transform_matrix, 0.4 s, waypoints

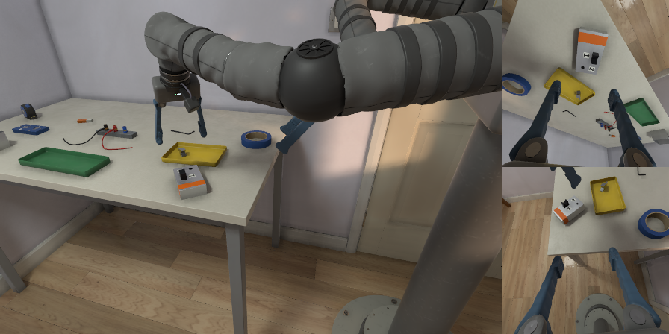R 487 106 144, 62 14 -77, 22 -98 0, 95. L 747 195 148, 24 -24 -94, 71 71 0, 100. Camera 310 732 427, 35 -79 -50, -92 -40 -1
right matrix: 0.752 0.215 0.623 0.487 0.164 -0.977 0.139 0.106 0.639 -0.002 -0.770 0.144; gripper: 0.095
left matrix: -0.665 0.706 0.244 0.747 0.663 0.708 -0.242 0.195 -0.344 0.001 -0.939 0.148; gripper: 0.100

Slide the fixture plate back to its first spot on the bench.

right matrix: 0.752 0.215 0.623 0.487 0.164 -0.977 0.138 0.106 0.639 -0.002 -0.769 0.144
left matrix: -0.665 0.706 0.244 0.746 0.663 0.708 -0.242 0.195 -0.344 0.001 -0.939 0.153
